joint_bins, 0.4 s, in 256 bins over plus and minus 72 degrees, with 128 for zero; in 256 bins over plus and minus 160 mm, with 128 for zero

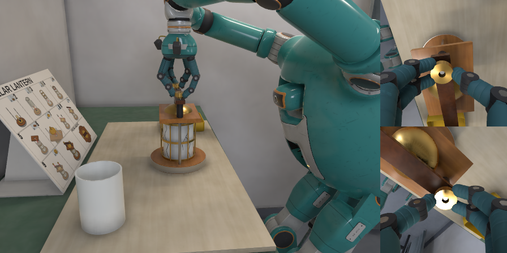R joints 123 52 -72 96 -72 98 -60, 482 -69 247, 0 -1 -100, 68 -74 0, 17, tips 0 -17 144, 12 18 146, -12 16 146. L joints 135 53 -90 95 -64 87 56, 488 65 247, 0 0 -100, 98 -20 0, 18, tips 0 18 145, 12 -17 146, -12 -17 146. Torso joints 409. Base. Camera 549 830 403, -11 -94 -31, -99 11 1

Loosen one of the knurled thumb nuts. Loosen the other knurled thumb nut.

122 126 137 129 123 134 40 5 128 128 128 128 128 128 128 128 128 137 128 115 128 135 121 214 6 128 128 128 128 128 128 128 128 128 128 128 128 128
